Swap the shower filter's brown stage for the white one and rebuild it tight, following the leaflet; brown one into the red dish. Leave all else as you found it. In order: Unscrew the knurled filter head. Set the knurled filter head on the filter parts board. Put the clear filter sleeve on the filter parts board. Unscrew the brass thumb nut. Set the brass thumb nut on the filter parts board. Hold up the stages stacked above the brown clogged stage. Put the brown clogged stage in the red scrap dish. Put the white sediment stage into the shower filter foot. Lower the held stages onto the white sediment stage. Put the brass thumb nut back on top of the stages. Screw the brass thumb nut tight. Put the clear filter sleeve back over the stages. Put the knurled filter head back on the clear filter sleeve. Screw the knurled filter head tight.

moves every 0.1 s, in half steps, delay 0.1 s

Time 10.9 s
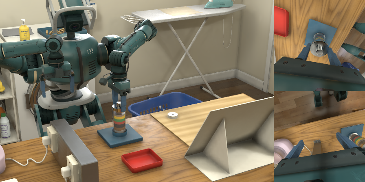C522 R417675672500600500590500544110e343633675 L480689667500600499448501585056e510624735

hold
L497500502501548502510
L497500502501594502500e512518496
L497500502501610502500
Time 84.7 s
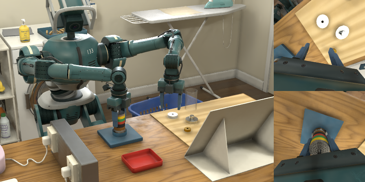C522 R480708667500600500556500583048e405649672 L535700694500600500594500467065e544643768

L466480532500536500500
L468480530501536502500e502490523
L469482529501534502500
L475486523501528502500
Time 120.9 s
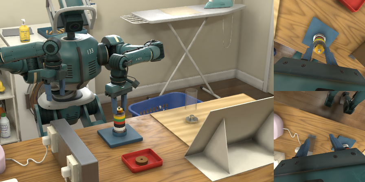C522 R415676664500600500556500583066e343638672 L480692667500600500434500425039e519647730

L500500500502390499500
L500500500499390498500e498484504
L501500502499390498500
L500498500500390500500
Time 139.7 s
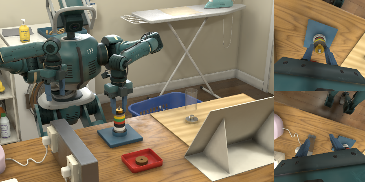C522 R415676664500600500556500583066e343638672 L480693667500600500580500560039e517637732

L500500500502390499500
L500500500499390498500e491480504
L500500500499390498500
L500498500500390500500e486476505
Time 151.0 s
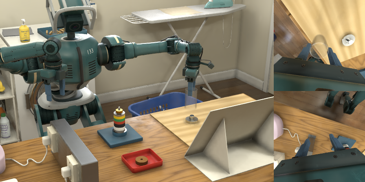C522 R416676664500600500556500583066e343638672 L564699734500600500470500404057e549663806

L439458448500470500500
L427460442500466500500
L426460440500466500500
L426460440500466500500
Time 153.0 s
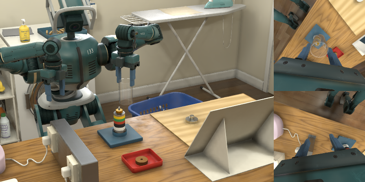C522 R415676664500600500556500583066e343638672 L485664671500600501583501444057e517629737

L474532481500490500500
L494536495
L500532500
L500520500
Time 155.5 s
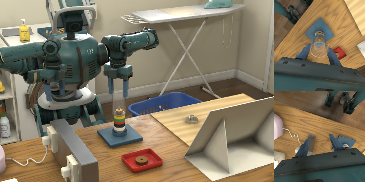C522 R415676664500600500556500583066e343638672 L479673666499600501587501450057e513633731

L502504503
L501504504
L498504504
hold
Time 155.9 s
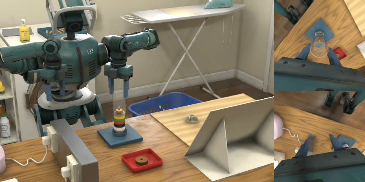C522 R415676664500600500556500583066e343638672 L480673667500600501587501450057e513633732

L496500498
hold
L499500496
hold
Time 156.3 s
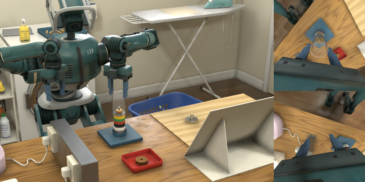C522 R415676664500600500556500583066e343638672 L479673666500600501587501450057e513633731

L500500497
L503498498
L502498499
L500500500
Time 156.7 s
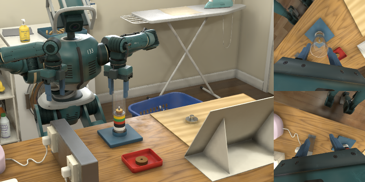C522 R415676664500600500556500583066e343638672 L480673666500600501587501450057e513634731

L498508501
L498512501e505498507
L500510500
hold
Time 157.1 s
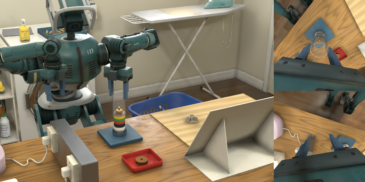C522 R415676664500600500556500583066e343638672 L479675666500600501587501450057e513633731

hold
L500520500
L500542500497500500500
L500554500
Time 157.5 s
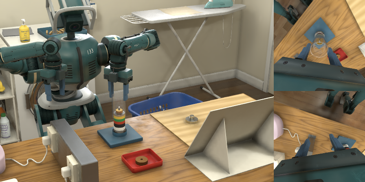C522 R415676664500600500556500583066e343638672 L479678666500600501587500450057e514634731

L500554500
L499554498
L499550498e508516497
L499538498
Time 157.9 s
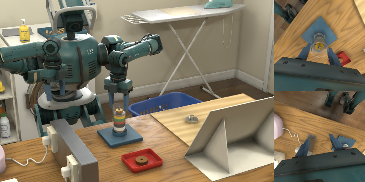C522 R416676664500600500556500583066e343638672 L480690666500600500587500450057e517640731

L499526498
L498516497
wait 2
L499510496
L501506494
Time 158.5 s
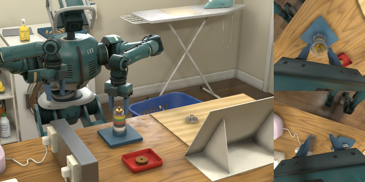C522 R415675664500600500556500583066e343638672 L480693667500600499587500451057e518641731

hold
L500504497
hold
L499504498
L497504500
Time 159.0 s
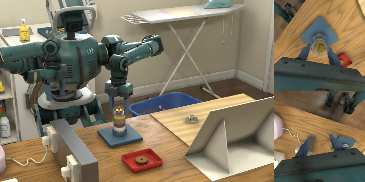C522 R415676664500600500556500583066e343638672 L480693666500600500587500450057e518641731

hold
L496504498
L495504496
L497504495
hold
L498504494
hold
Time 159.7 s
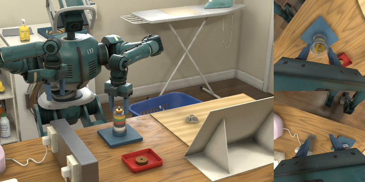C522 R415675664500600500556500583066e343638672 L480693667500600500587500451057e518641731

L499504496
L498506497
L498510497
L498514497
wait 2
L499506498498500501500
L501500502495500503500
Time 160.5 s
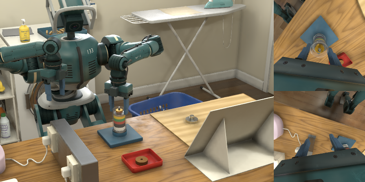C522 R415675664500600500556500583066e343638672 L480693667500600499587500450057e518641731

L501498502493500505500
L500496503495500503500
L500498503
L501502502
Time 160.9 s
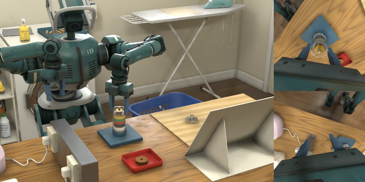C522 R415676664500600500556500583066e343638672 L480693667497600496587500450057e520641733

L502504499
L500504500
L500504500
hold
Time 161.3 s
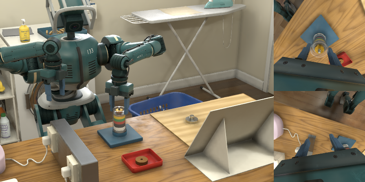C522 R415676664500600500556500583066e343638672 L480693667498600496587500450057e521641733

hold
L500504500500500500519
hold
hold
hold
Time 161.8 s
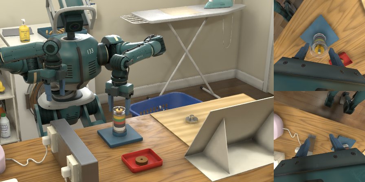C522 R415676664500600500556500583066e343638672 L480694667498600496587500450072e521641733

hold
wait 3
L500478500502492499500
L503456500503482498500
L513446505505476497500e487468506
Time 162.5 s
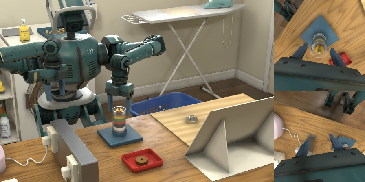C522 R415676664500600500556500583066e343638672 L480692667498600496588500452076e520641733

L529450514506470498500e498470514
L556472524504466499500e524484530
L579498532502464499500e547498545
L592516536500464500500e554506552
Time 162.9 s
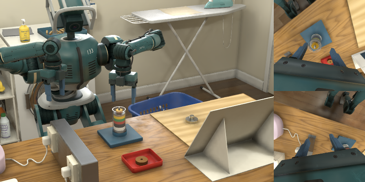C522 R415676664500600500556500583066e343638672 L487682670500600499596500473076e521635737

L590522537500466500500e553512553
L588524538502466499500e547514552
L590528537502464499500e543518550
L590530537500464500500e539516551
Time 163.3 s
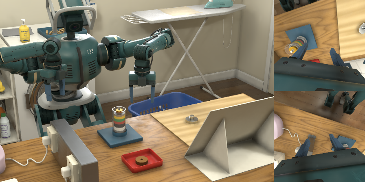C522 R415676664500600500556500583066e343638672 L506686678500600499600500500076e533637748

L587530536500466500500
L590528537500464500500
L590530537502464499500
L590530537502464499500
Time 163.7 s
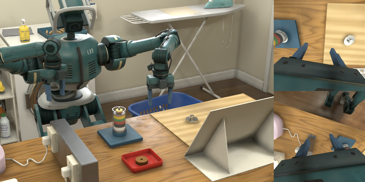C522 R415676664500600500556500583066e343638672 L526693686500600499596501527076e541642760

L587528536500466500500e519514541
L587528536500466500500
L586528535500464500500
L586532535502464499500
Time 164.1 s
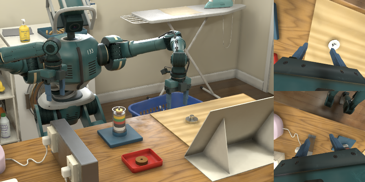C522 R415676664500600500556500583066e343638672 L546699694499600499586501551076e545646769

L576532532500468497500
L548536520499474498500
L519536509500482500500e503510505
L504524502
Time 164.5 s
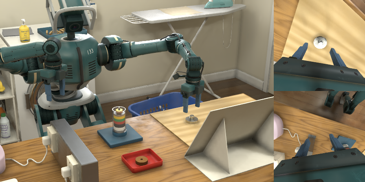C522 R415676664500600500556500583066e343638672 L561707700500600499570501571076e548651774

L499506498499498498500
L499500498
L500500500500500500500
hold
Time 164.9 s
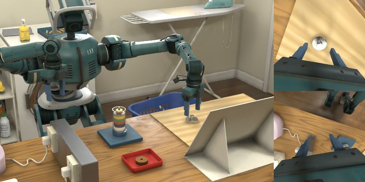C522 R415676664500600500556500583066e343638672 L562710700500600499568501574076e548651774

hold
hold
hold
L500516500
L500532500502500499500
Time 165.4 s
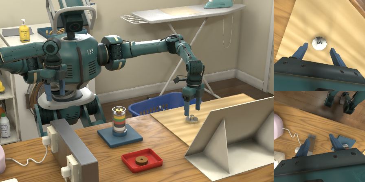C522 R415676664500600500556500583066e343638672 L562710700500600499568501574076e548651774

L500540500
L500538500
L500528500
L500518500
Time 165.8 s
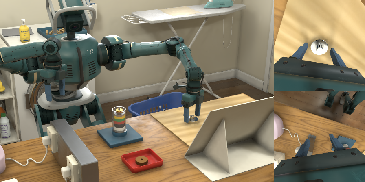C522 R415676664500600500556500583066e343638672 L562718700500600500568500574076e548654773

L500510500
hold
hold
L500498500500500500474
hold
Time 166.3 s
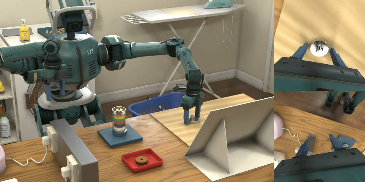C522 R415676664500600500556500583066e343638672 L562720700500600500568500574076e548655773

L500500500
hold
hold
hold
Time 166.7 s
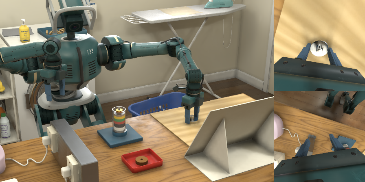C522 R415676664500600500556500583066e343638672 L562720700500600500568500574057e548655773

hold
L500500500500500500490
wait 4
L496478498500490500500e497486500
L485458493500480500500e495474496
L457448481500474500500
L430450471500468500500
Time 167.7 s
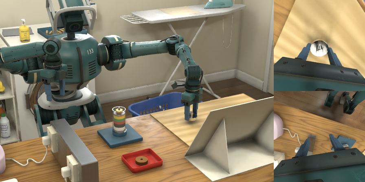C522 R415675664500600500556500583066e343638672 L560714699500600500560500580057e548652773

L417450466500464500500
L413450464500462500500
L414452465500462500500e479466463
L416452464500462500500e475464461
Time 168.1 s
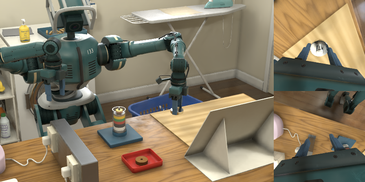C522 R415676664500600500556500583066e343638672 L541703692500600500536500593057e545647767

L416452464500462500500e472464461
L416452464500462500500
L416450464500462500500
L416452464500462500500
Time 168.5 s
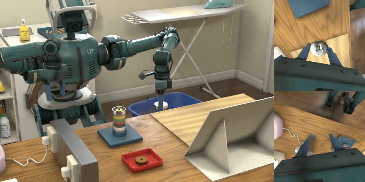C522 R415676664500600500556500583066e343638672 L523693684500600501508499600057e539639758

L417452466500464500500
L416456464498464501500e453466458
L413466464497462500500e447466457
L413478464499462498500e445476453
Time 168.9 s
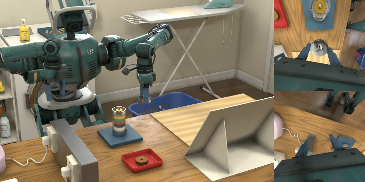C522 R415676664500600500556500583066e343638672 L504683676500600500480500598057e530632748

L410494463500464500500e444486452
L413506464500466500500e445492453
L428510471500470500500e453498462
L449508480498478501500e467500474
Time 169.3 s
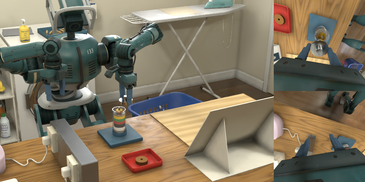C522 R415675664500600500556500583066e343638672 L485682669500600501454499589057e517628738

L476506490498490501500
L493502497
L500500500
hold
hold
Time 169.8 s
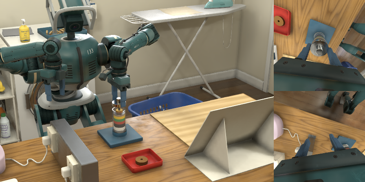C522 R415676664500600500556500583066e343638672 L480683667500600500448500585057e512628734

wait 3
L500508500
L501516502
L501518502
L500516500
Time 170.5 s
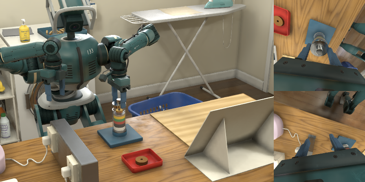C522 R415676664500600500556500583066e343638672 L480685667500600500448500586057e513629734

L500510500
hold
hold
L500502500500546500500
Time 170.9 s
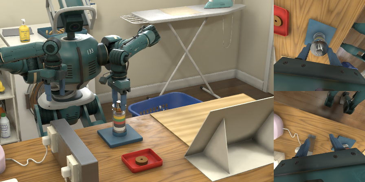C522 R415676664500600500556500583066e343638672 L480687667500600500448500586057e513630734

L500502500500592500500e508514497
L500502500498608501500
L500502500500610503500
L500502500501608502500e508516497
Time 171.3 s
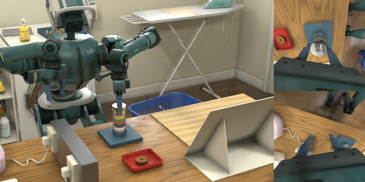C522 R415676664500600500556500583066e343638672 L480687667500600500500500600057e515633733

L500500500500608500500
L500502500500608500500
L500502500501610502500e506514498
L500502500501608502500
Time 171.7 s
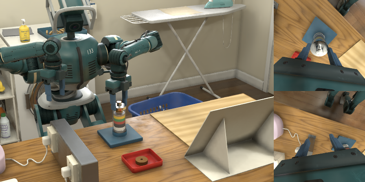C522 R415676664500600500556500583066e343638672 L480687667501600500573500568057e517637732

L501502502501608502500
L501502502501610502500
L501502502501610502500e506514498
L501502502501608502500
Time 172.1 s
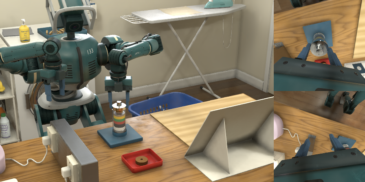C522 R415676664500600500556500583066e343638672 L480687667501600500600499492057e518640731

L501502502502608503500
L501502502502608503500e503512498
L501502502502610503500
L501500502502608503500
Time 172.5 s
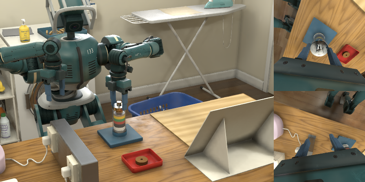C522 R415676664500600500556500583066e343638672 L480687667501600499561499421057e518643731

L501500502503608500500e499512496
L501500502503610500500
L501500502503608500500e499508496
L503500500503608500500
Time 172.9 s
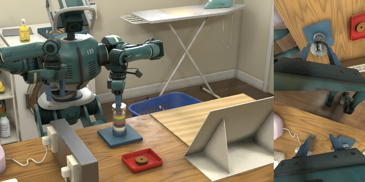C522 R415676664500600500556500583066e343638672 L480687667500600499483499401057e519646730

L502500499503608500500
L502500499502610499500e497508495
L502500499502608499500
L502500499502608499500
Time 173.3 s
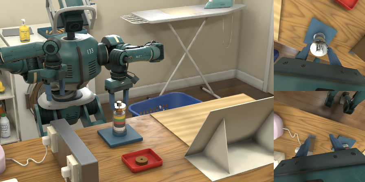C522 R415676664500600500556500583066e343638672 L480687667499600499416499446057e519648729

L502500499500602500500e499504498
L500500500500564500500
L500500500500520500500
hold
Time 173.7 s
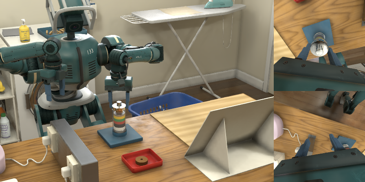C522 R415676664500600500556500583066e343638672 L480687667500600500401500510057e519649729

hold
L500502500499454498510
L500502500499408498500
L500502500500392497500e500490503
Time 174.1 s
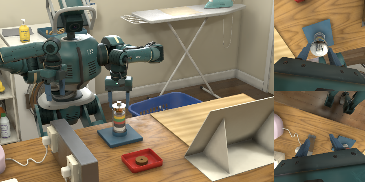C522 R415676664500600500556500583066e343638672 L480687667500600500400500498058e519649729

L500500500502390499500
L499498498500390500500e498486504
L500500500499390498500
L500498500499390498500
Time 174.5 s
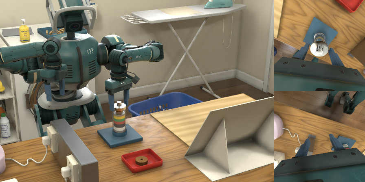C522 R415676664500600500556500583066e343638672 L480688667500600500434500425067e519647729

L500500500500390500500e500488503
L500500500500390500500
L500500500499390498500
L500500500500390500500e497488502
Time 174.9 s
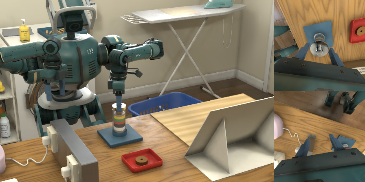C522 R415676664500600500556500583066e343638672 L480688667500600500512500401067e519645730

L500500500500392500500
L500500500502390499500
L500500500502392499500e495484503
L500500500499390498500
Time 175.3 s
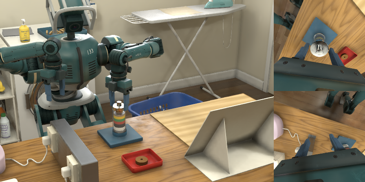C522 R415676664500600500556500583066e343638672 L480688667500600500581500442067e518643731

L500498500499390498500
L500500500500390500500e496484505
L500500500500390500500
L500500500500392500500
